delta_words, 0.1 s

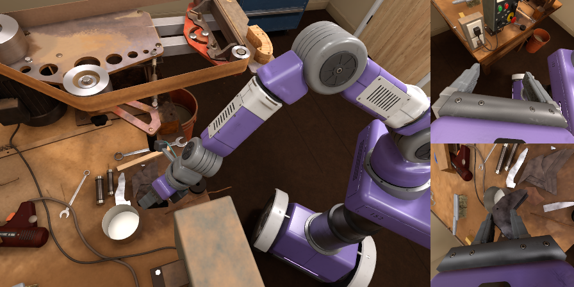R -87 668 226, -53 83 -15, 54 47 70, 36. L 513 456 -124, -66 67 35, 47 0 88, 94. Camera 1567, 11 85 52, 99 -13 0

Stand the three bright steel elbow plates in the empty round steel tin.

R left 18 up 10 near 18 tipnear 8 cw 2 tipleft 1 close 36 L right 0
